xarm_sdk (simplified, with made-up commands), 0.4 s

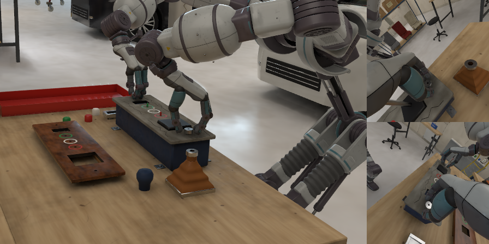R 711 -42 122, 0 -2 -100, -29 96 -1, 32, tips 22 32 153, 30 84 155, 6 85 154. L 640 359 124, 1 -1 -100, 98 -18 1, 33, tips 22 -31 153, 30 -85 154, 6 -85 154. Base. Camera 1106 1714 606, -30 -90 -31, -95 30 6
right.set_servo_cartesian([710.9, -42.4, 122.3, -179.2, -0.4, -163.4])
right.set_gripper_position(231)
right.move_thumb(21.9, 31.8, 153.2)
right.move_index(29.7, 84.4, 154.6)
right.move_middle(5.7, 84.6, 154.2)
left.set_servo_cartesian([639.8, 359.2, 123.9, 179.4, 0.6, 79.6])
left.set_gripper_position(234)
left.move_thumb(21.6, -31.5, 152.6)
left.move_index(30.0, -84.6, 154.4)
left.move_middle(5.5, -84.7, 154.1)
base.move(0.0, 0.0, 0.0)

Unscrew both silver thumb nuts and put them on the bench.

right.set_servo_cartesian([710.7, -41.2, 122.3, -179.9, 0.5, -165.9])
right.set_gripper_position(232)
right.move_thumb(21.7, 31.9, 153.2)
right.move_index(29.7, 84.6, 154.6)
right.move_middle(5.7, 84.7, 154.2)
left.set_servo_cartesian([640.6, 360.5, 123.2, 179.9, -0.2, 77.3])
left.set_gripper_position(233)
left.move_thumb(21.5, -31.4, 152.6)
left.move_middle(5.5, -84.7, 154.2)
base.move(-0.1, 0.0, 0.0)
